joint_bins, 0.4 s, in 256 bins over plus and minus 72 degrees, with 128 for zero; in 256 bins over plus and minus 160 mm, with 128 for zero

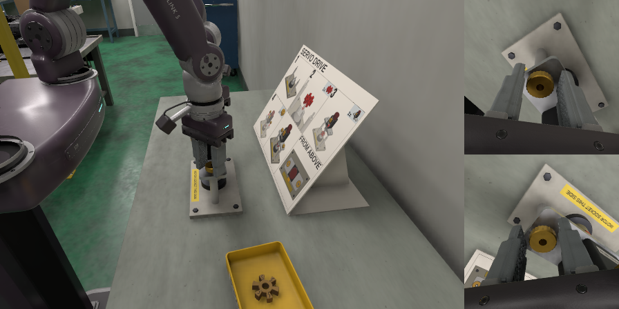R joints -22 20 34 101 0 25 -23, 383 -58 120, -1 -1 -100, -71 71 0, 38. L joints -16 20 33 102 0 25 -119, 395 94 120, -1 0 -100, 71 -70 -1, 38. Torso joints 788. Base. Camera 379 -579 489, 8 83 -55, 99 -12 -4

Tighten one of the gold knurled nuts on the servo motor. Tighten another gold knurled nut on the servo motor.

129 129 127 127 129 128 36 104 128 127 129 130 128 127 218 104 128 128 128 128
